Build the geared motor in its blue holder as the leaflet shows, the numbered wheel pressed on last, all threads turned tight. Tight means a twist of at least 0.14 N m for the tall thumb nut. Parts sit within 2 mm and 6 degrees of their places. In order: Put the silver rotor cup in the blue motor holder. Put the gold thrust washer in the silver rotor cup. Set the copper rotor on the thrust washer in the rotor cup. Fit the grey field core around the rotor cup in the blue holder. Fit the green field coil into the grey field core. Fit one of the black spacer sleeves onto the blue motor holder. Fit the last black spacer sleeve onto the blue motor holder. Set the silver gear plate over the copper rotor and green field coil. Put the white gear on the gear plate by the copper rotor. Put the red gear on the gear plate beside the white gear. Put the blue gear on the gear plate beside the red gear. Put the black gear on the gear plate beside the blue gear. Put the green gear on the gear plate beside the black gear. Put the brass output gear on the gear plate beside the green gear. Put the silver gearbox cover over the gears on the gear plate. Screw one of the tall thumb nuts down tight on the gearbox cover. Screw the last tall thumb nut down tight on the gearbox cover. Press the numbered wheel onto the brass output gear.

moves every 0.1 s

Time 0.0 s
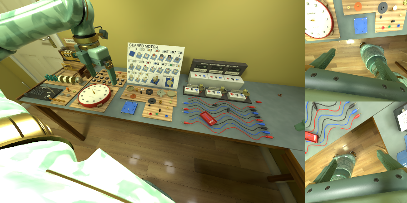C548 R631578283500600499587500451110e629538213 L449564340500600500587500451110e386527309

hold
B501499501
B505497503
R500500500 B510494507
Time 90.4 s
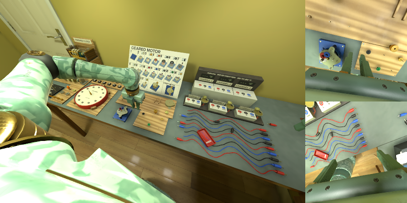C548 R632578283500600499587499451110e629538213 L477621346500600500594500466020e408543328

L535513493
L523511496
L512506498
hold
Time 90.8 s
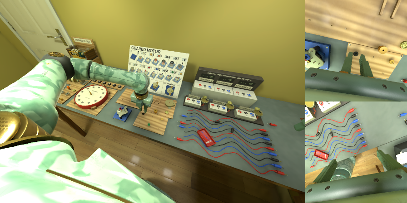C548 R632578283500600499587500451110e629538213 L486625345500600500594500466020e418546333

L500500499
hold
hold
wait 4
L499505500
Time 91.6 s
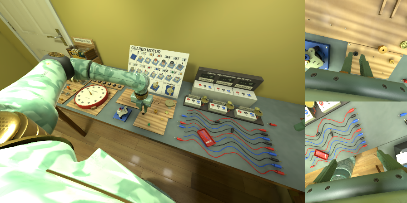C548 R632578283500600499587500451110e629538213 L486625345501600500594500466020e418546333

L499510500
L499512500
L500510500
L500507500
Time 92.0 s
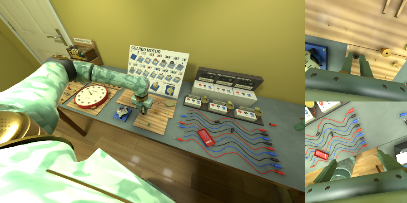C548 R632578283500600499587500451110e629538213 L486630345500600500594500466020e419548333

L500503499
hold
hold
L499499500500500500495
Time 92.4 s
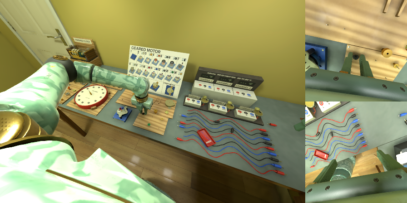C548 R632578283500600499587500451110e629538213 L486630345501600500594500466020e419549333

hold
L500500500500500500495
hold
L500500499500500500497
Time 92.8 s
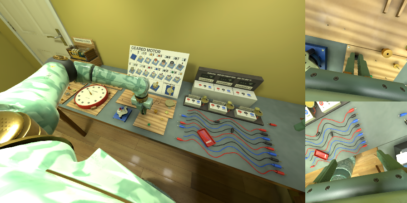C548 R632578283500600499587500451110e629538213 L486631345500600500594500466006e419549333

hold
L500499500500500500497
hold
hold
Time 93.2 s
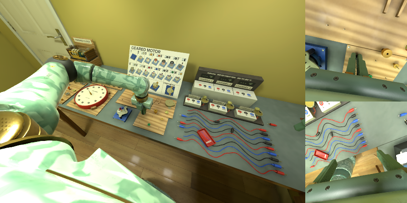C548 R632578283500600499587500451110e629538213 L486630345500600500594500466005e419549333

L500500499500500500505
hold
hold
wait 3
L499495500500500500490
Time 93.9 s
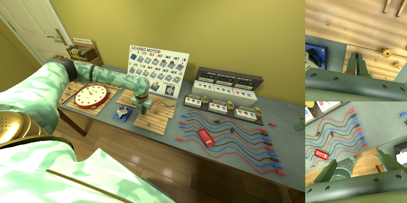C548 R632578283500600499587500451110e629538213 L486630345500600500594500466005e419549333

L499488500
L496478500
L490472501
L477472502
